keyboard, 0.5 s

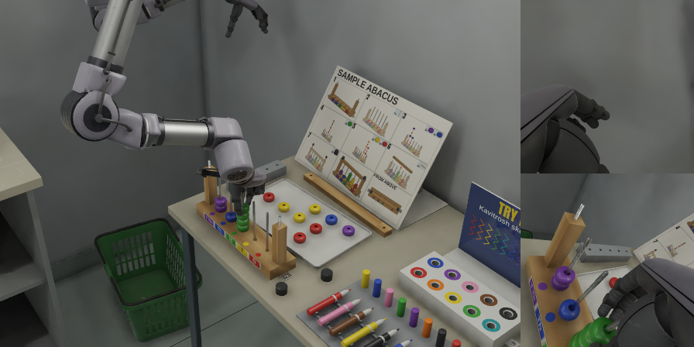R -49 969 1316, 0 100 0, 24 0 97, 29, tips 15 25 124, 22 68 125, 5 69 125, -12 43 56, -28 40 50. L -45 783 1966, 0 100 0, -93 0 -36, 96, tips 15 12 123, 26 -105 124, 5 -106 125, -16 -106 122, -40 -102 103. Base. Camera 1073, 0 55 83, 100 0 0

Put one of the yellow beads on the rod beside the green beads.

R> d28 r53 w30 e2 z12 thumb 0 -5 0 index 1 5 0 middle 0 4 0 ring 0 -2 9 little 0 -2 8
